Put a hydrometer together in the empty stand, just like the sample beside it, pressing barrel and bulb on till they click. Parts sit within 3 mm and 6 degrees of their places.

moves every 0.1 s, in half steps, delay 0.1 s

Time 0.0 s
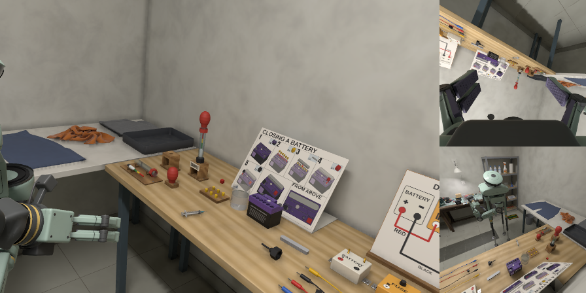C519 R447600393538551577408528526120e408658348

hold
B504499500
B514495500
B529490500
B542486500
B552483500
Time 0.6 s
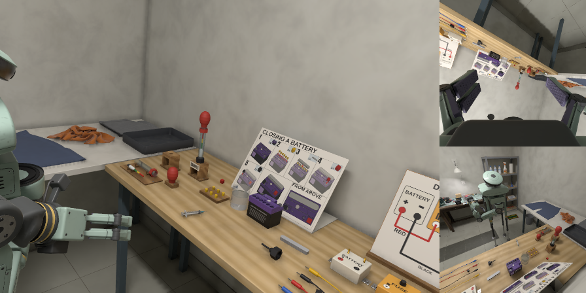C519 R455600396538551577408528526120e413658350

B557482500
B558481500
B555482500
B548484500
B538488500
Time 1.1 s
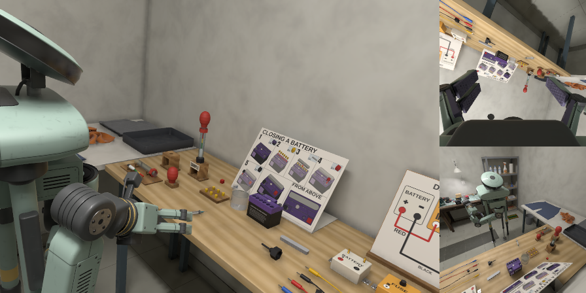C519 R484600408537551577408528526120e442658361

B523492500
B510497500
hold
hold
hold
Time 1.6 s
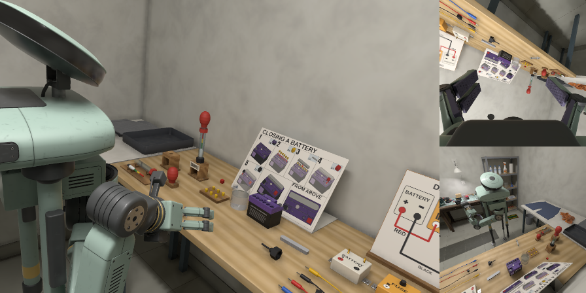C519 R492600411537551577408528526120e453658365

hold
hold
hold
R507504504500502503490e494498497
R517508509500506506480e487496495
R525512515498514513500
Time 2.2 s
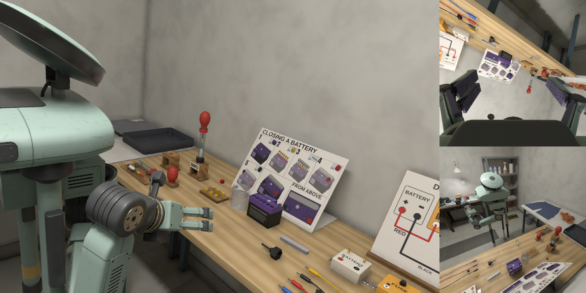C519 R492601411537552577408527527120e452658365

R531514518498520518473
R533516521499524523500e516488499
R536516521499528525478e504482493
R539518524498530527500e498472489
R542518524498530527486e495468486
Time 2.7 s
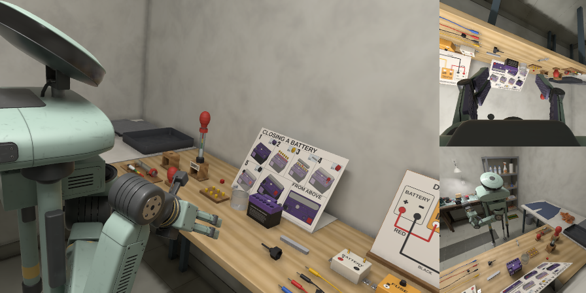C519 R501604416541560569410512543083e453655364

R543520525499530528500e496462484
R543522525499530528483e499458484
R544522527498530527500e499450484
R544520527498528527485e506448486
R546520528498530527500e502434484
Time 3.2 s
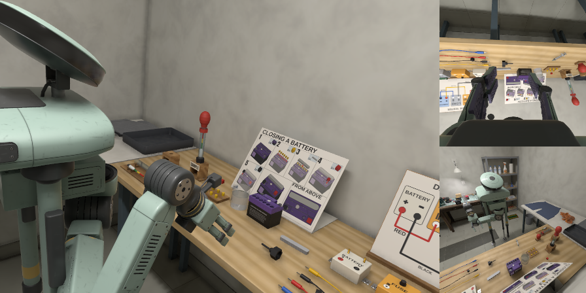C519 R512610423541572557425491565059e452644360

R549522528498530527500e503430486
R546522528499530525500
R547522527499530525500
R546522528498528527500
R547522530498528527500
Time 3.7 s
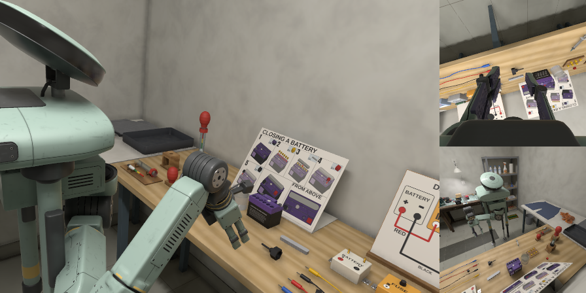C519 R524616431534582545449476583050e457628358

R547522530498530527500
R547522530498530527500
R547522530498530527500
R547522530498530527500
R547522530498530527500
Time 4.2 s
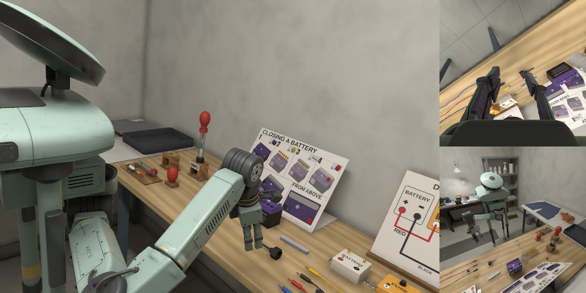C519 R537622439522591535479469593050e470616363

R547522530499528525500
R547522530499530525500
R544522530498530527500
R544522530498530527500
R544522530498528527500
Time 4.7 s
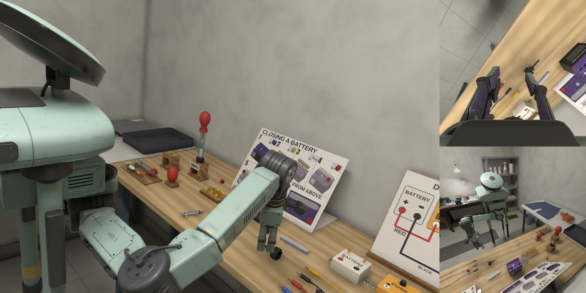C519 R549628447507595529513470595050e485608373

R543522528498528527500
R543520528498528527500e544478550
R542520527498528527500e539472551
R540520528498530527500e538478552
R539520527499530525500
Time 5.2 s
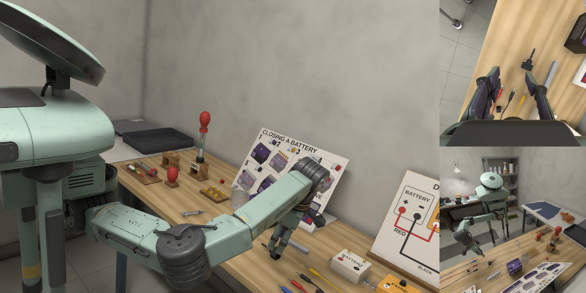C519 R560633454489596528544480588050e497603387

R536520524498528524500
R532518522498528524500
R526518522498526524500
R523518519498522521500
R518516516498516516500
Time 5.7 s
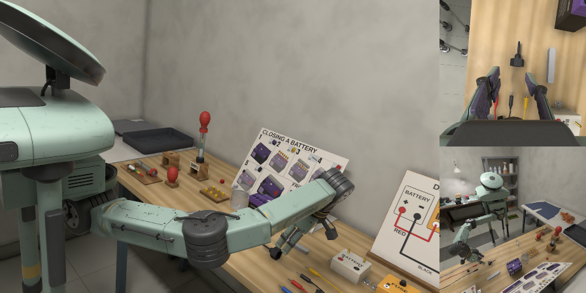C519 R569638461474592531568494573050e507603401

R510512510
R500510506
R497506503500500500500
hold
hold
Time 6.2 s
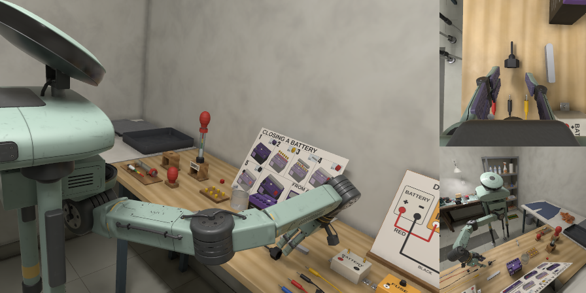C519 R571641463470590532573500568050e510604406

R496514504
R490530507
R485544511
R484546512
R485542514
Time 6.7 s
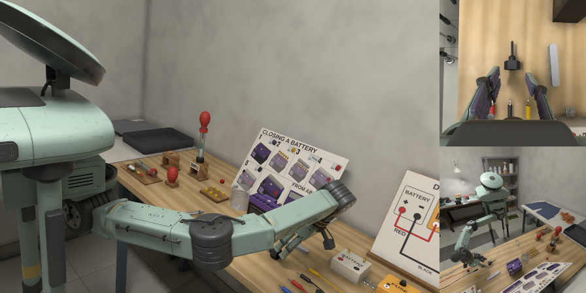C519 R570647465470590532573500568050e509607404

R488532511501500499480
R493520507
R497510503
R500504503
hold
